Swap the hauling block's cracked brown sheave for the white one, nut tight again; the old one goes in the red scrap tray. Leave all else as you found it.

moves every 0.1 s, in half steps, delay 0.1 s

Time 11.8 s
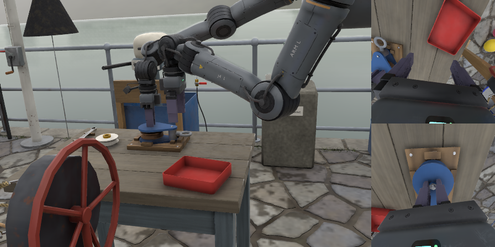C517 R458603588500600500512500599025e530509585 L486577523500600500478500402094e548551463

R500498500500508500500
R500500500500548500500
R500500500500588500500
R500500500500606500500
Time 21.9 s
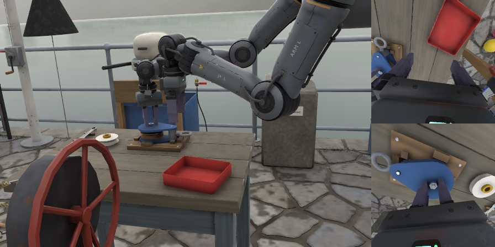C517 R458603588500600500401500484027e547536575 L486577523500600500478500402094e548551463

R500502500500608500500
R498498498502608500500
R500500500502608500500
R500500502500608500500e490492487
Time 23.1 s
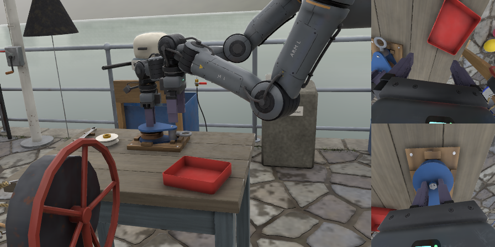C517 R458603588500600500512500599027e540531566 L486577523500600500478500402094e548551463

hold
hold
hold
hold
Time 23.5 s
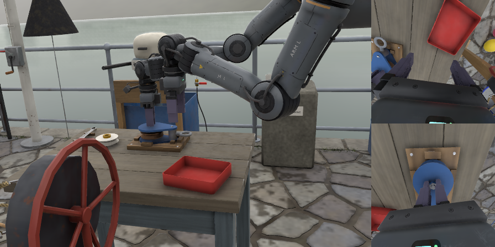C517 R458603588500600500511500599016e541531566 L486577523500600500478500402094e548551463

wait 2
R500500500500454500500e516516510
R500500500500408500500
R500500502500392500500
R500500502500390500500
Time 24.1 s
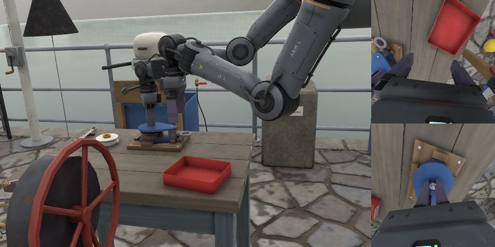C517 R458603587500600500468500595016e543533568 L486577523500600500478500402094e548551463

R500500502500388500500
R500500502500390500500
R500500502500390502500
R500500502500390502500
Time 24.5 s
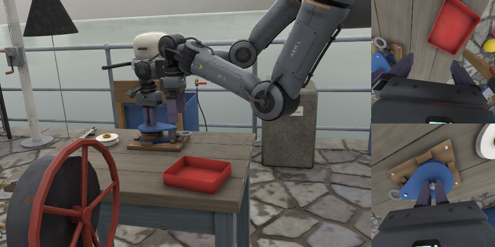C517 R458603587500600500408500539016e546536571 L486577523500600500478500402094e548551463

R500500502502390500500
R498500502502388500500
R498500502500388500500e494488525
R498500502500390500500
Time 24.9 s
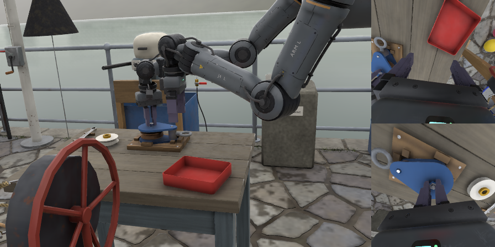C517 R458603587500600500409500458016e547536574 L486577523500600500478500402094e548551463

R498500502502390502500
R498500502500390502500
R498500502500390500500
R498500502502390500500e478466527
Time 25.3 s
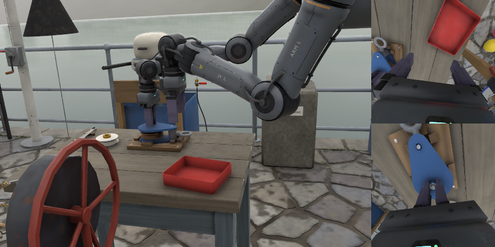C517 R458603587500600500470500404016e544533579 L486577523500600500478500402094e548551463

R498500500502390502500
R498500500500388502500
R498500500500388500500
R498500500502390500500
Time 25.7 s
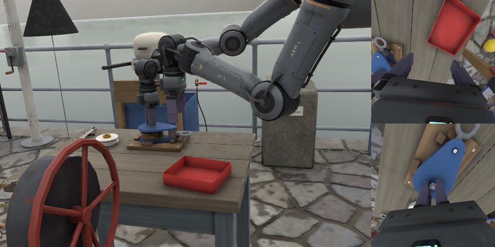C517 R458603588500600500552500414016e540526585 L486577523500600500478500402094e548551463

R498500500500390502500
R498500500500390502500
R498500500502390500500
R500500500502390500500
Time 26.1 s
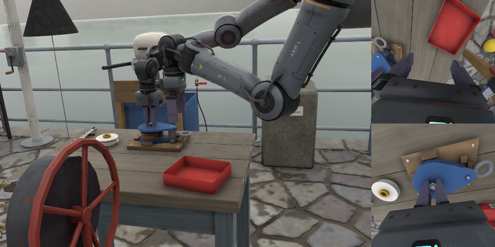C517 R458603588500600500598500481016e535518587 L486577523500600500478500402094e548551463

R500500500500392502500
R500500500500392500500
R500500500500390500500
R500500500500390500500
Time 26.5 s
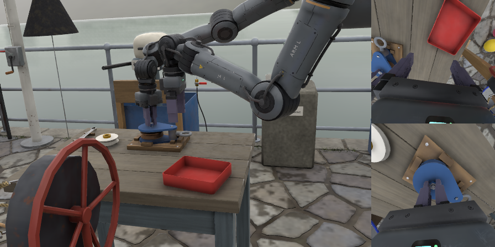C517 R458603588500600500580500560016e532513587 L486577523500600500478500402094e548551463

R500500500500390500500
R500500500500398500511
R500500500500438500500
R500500500500480500500
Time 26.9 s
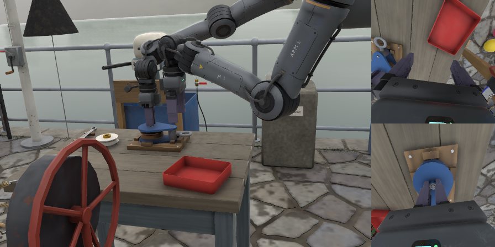C517 R458602588500600500515500599016e529509585 L486577523500600500478500402094e548551463

hold
hold
R500500500500500500500
R500500500500508500500
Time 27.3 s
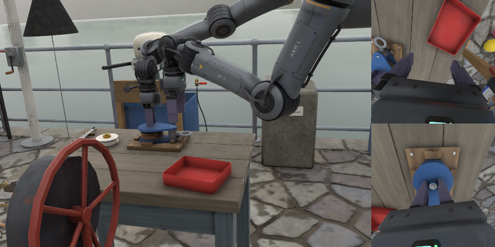C517 R458602588500600500512500599027e529509585 L486577523500600500478500402094e548551463

R500500500500546500500
R500500500500588500500
R500500500500606500500
R500500500500608500500e516524510
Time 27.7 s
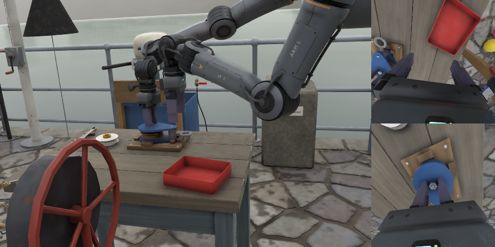C517 R458602588500600500554500584027e530510586 L486577523500600500478500402094e548551463

R500500500500608500500
R502502502500610500500
R500500500500610500500
R500500500500610500500
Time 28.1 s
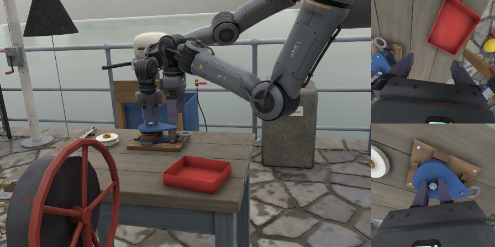C517 R458603588500600500599500516027e533515587 L486577523500600500478500402094e548551463

R500502500500610500500
R500500500500608500500
R500500500500608500500
R500500500500608500500
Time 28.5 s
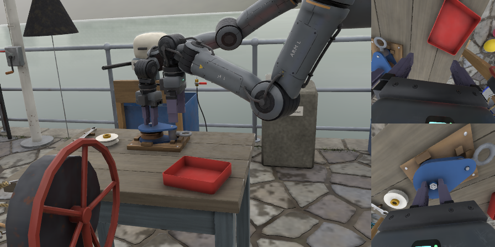C517 R458602588500600500578500438027e536520587 L486577523500600500478500402094e548551463

R500500498500610500500
R500500498500610500500
R500502500500608500500
R500502500500608500500
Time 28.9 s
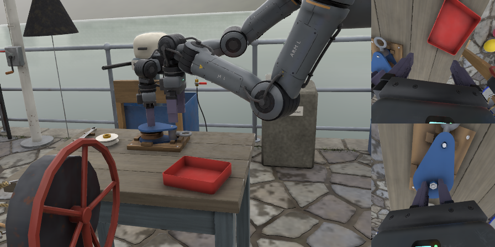C517 R458602588500600500506500400027e540527584 L486577523500600500478500402094e548551463

R500500500500608500500
R500500500500608500500
R500500500500608500500
R500500500500608500500
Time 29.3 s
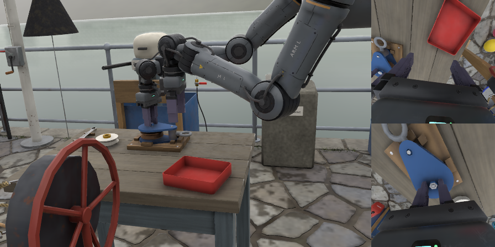C517 R458603588500600499430500429027e545533579 L486577523500600500478500402094e548551463

R500500500502608500500
R498500500502608500500
R500500498500608502500
R500500500500608500500
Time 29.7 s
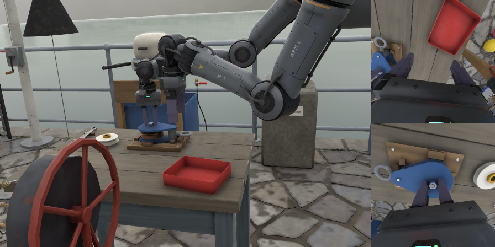C517 R458602588500600500400500505027e547536574 L486577523500600500478500402094e548551463

R500500500500608500500
R498498500502608500500
R500500500502608500500
R500500500500610500500e486490488
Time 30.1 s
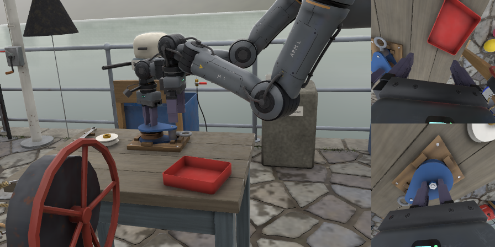C517 R458602588500600500437500577027e546536570 L486577523500600500478500402094e548551463

R500500502500608500500
R500500502500600500500
R498500498500562500500
hold
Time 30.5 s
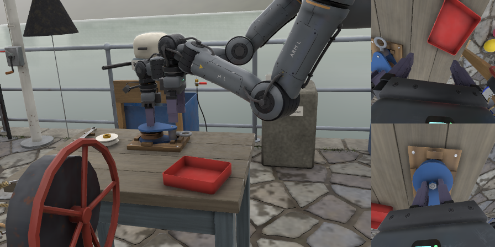C517 R458603588499600499508501600027e542533567 L486577523500600500478500402094e548551463

hold
R502500502502500500473
hold
hold
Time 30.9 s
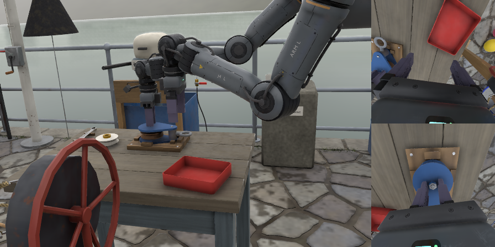C517 R458603588499600500512500599027e542532566 L486577523500600500478500402094e548551463

hold
hold
hold
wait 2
R498500500500456500500
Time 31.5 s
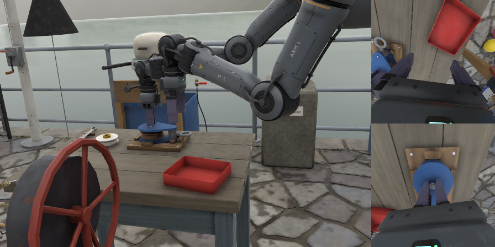C517 R458603588499600500512500599016e542532566 L486577523500600500478500402094e548551463

R498500500500410500500
R500500500500394500500
R500500500500394500500
R500500500500396500500
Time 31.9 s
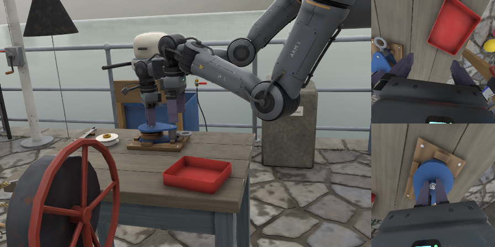C517 R458603588499600500460500592016e544535568 L486577523500600500478500402094e548551463

R500500500500396500500
R500500500502394500500
R500500500502396500500
R500500500500396500500e501496522
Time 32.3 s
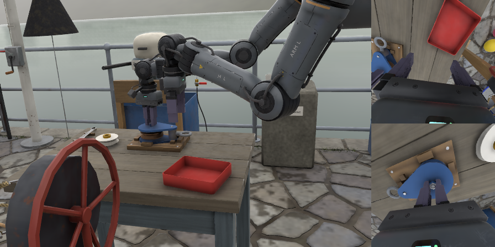C517 R458602588499600500406500534016e547537572 L486577523500600500478500402094e548551463

R500500500500396500500
R500500500502396500500
R500500500502396500500
R500500500500396500500
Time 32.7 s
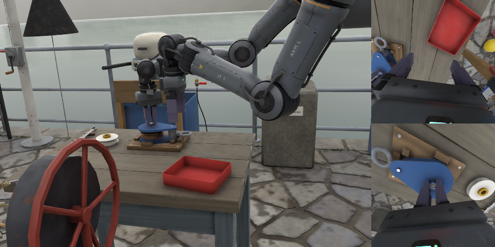C517 R458602588500600500410500456016e547536576 L486577523500600500478500402094e548551463

R500500500500398500500
R500500502502398500500
R500500502502396500500
R500500502500396500500e476466528
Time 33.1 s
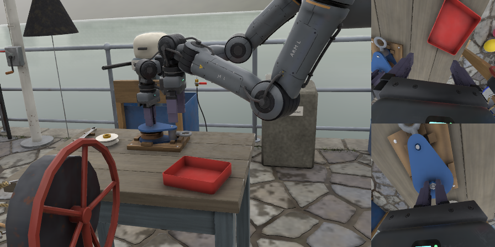C517 R458602587500600500468500405016e544532580 L486577523500600500478500402094e548551463

R500500502502404500511
R500500502502440500500
hold
hold
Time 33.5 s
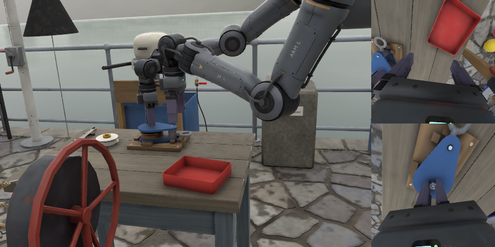C517 R458602587500600500533500406018e540526585 L486577523500600500478500402094e548551463

R498500500500508500500
R500500500500544500500
R500500498500582500500
R500502498500600500500
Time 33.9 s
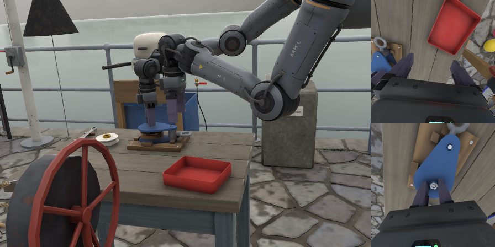C517 R458602588500600500520500402027e540527584 L486577523500600500478500402094e548551463

R500500500500602500500
R500498500500602502500
R500500500500602500500
R500502500500602500500
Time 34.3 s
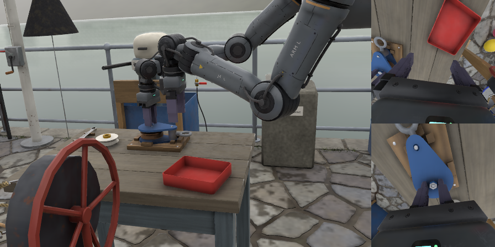C517 R458602588500600500446500416027e545533579 L486577523500600500478500402094e548551463

R498500500502602500500
R500500500500600500500
R500500500500600500500
R502502500500602500500
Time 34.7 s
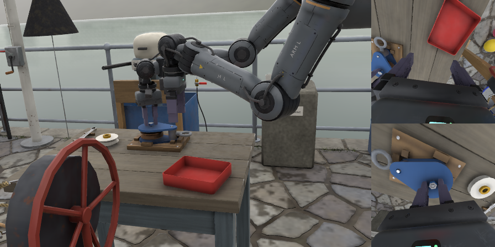C517 R458602588500600499402500479027e547536575 L486577523500600500478500402094e548551463

R500500500502602500500
R498498500502602500500
R498498500500602500500
R500500500500600500500
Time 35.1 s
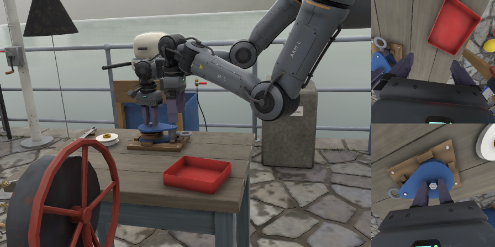C517 R458602588500600500416500555027e546536571 L486577523500600500478500402094e548551463

R502502500500594500500e493492491
R500500500502558500500
L500500500
R500500500500502500500
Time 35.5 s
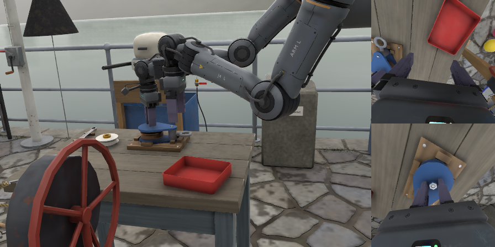C517 R458602588500600500465500594027e545535569 L486577523500600500478500402094e548551463

R500500500500500500473
hold
hold
hold
hold
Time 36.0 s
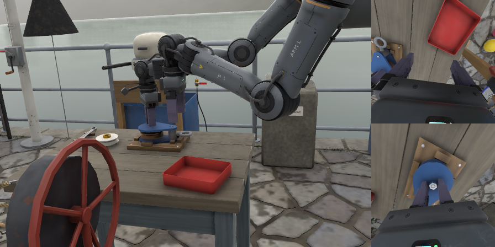C517 R458602588500600500467500594027e544535569 L486577523500600500478500402094e548551463

hold
R500500502500492500500
R500500502500456500500
R500500502500418500500
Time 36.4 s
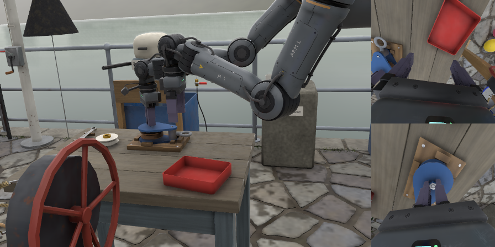C517 R458602588500600500464500593016e545535569 L486577523500600500478500402094e548551463

R500500502500400500500
R500500502500396500500
R500500502500398500500
R500500502500398500500
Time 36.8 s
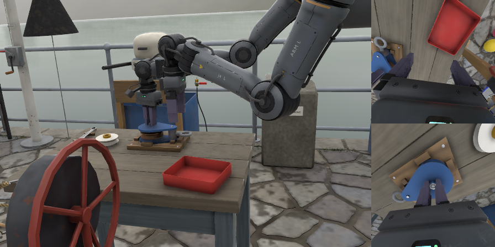C517 R458602588500600500413500549016e547536571 L486577523500600500478500402094e548551463

R500500502500396500500
R500500500500396500500
R500500502500396500500
R500500502500396502500
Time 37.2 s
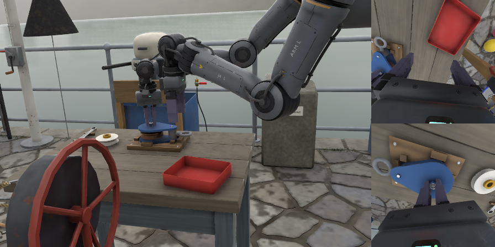C517 R458602588500600500404500473016e547536575 L486577523500600500478500402094e548551463

R500500502500396502500e488484526
R500500500500396500500
R500500502502396500500
R500500500502398502500
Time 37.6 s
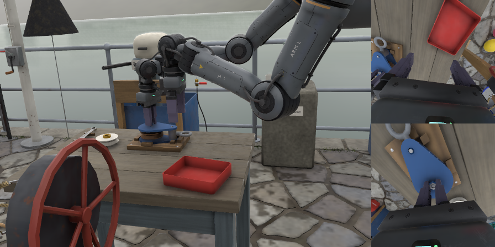C517 R458602588500600500451500413016e544532580 L486577523500600500478500402094e548551463

R500500502500398500500
R500498502500400500500
R500498502502424500500
R500496502502450500500
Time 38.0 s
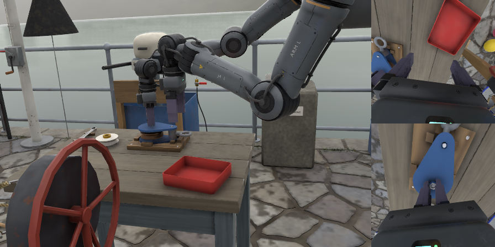C517 R458602588500600499526500403016e540526584 L486577523500600500478500402094e548551463

R500496500500462500500
R500496500500464500500
R500496500500464500500
R500498500500466500500
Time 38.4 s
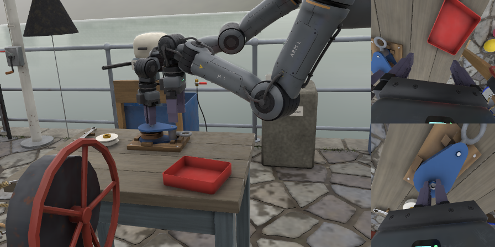C517 R458601588500600500557500418016e538524586 L486577523500600500478500402094e548551463

R500498500500480500500
R500498500500494500500
hold
hold
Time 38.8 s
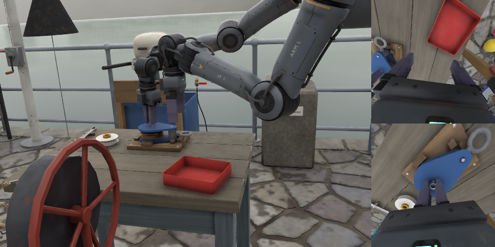C517 R458601588500600500569500428016e538522587 L486577523500600500478500402094e548551463

hold
Re504504497
R498500500e511520490
Re520532483
Re523536478
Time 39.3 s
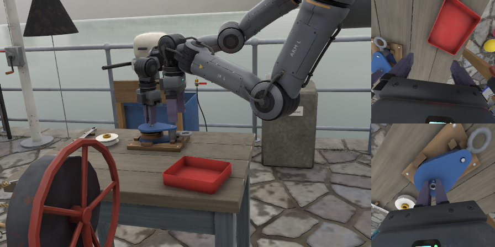C517 R458601588500600500569500428016e539524586 L486577523500600500478500402094e548551463

Re521532479
Re519530479
Re519526477
Re517522477
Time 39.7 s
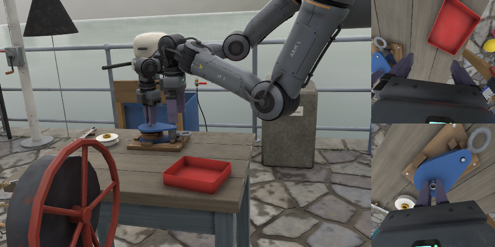C517 R458601588500600500569500428016e543531581 L486577523500600500478500402094e548551463

R500500500e513520480
R500496500e510514486
R502488500
R514478500
